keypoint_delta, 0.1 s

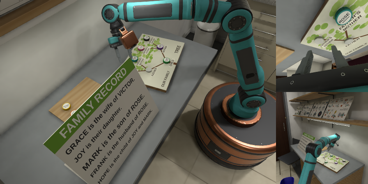R -80 670 741, 24 85 -47, 90 -1 44, 49. Base. Camera 763, -2 79 61, 100 2 0

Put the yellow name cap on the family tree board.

R465498460471493496481494469 B500500500
